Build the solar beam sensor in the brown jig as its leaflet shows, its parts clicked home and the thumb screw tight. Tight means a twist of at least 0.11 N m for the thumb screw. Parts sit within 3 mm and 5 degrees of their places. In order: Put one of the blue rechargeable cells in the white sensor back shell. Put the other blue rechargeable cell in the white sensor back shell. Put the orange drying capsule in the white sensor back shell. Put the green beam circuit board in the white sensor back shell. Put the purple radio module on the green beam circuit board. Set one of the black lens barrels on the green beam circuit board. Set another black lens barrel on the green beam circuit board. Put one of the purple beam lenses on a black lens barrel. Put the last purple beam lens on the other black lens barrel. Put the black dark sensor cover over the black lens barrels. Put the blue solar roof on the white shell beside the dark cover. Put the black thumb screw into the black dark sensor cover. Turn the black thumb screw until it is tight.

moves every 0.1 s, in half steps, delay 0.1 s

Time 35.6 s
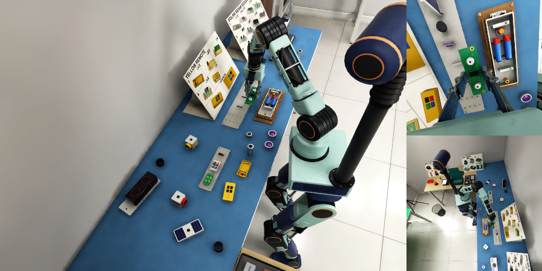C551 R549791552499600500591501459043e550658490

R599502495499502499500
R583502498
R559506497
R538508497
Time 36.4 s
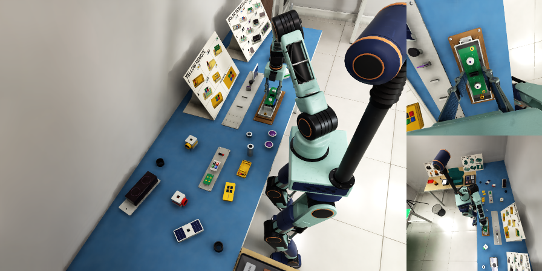C551 R569792551500600500591500458043e560656493

hold
R499508499
R497514497
R499518499
R500516500
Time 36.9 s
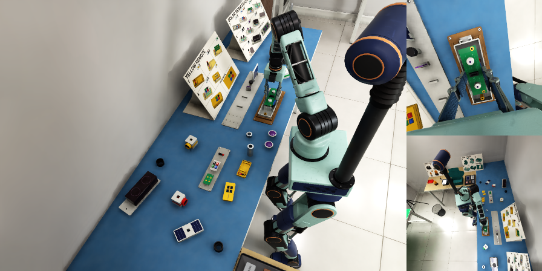C551 R569795550500600500591500458043e559658494

R500514500501500501500
R500512500
R500512500
R500512500
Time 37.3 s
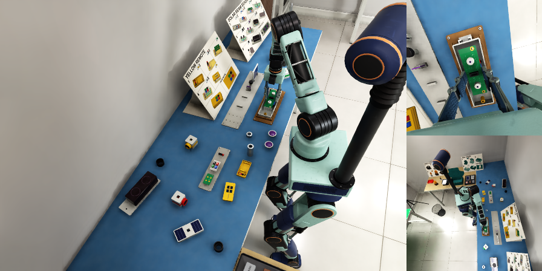C551 R569798550500600500591501458043e560659496

hold
hold
R500504500
R500502500500500500510
R500502500500500500509
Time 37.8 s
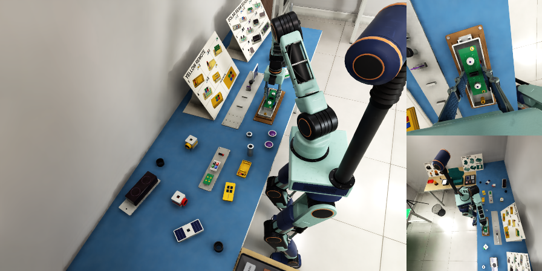C551 R569798550500600500591501458044e560659496

R500500500
hold
R500494500
R500476500
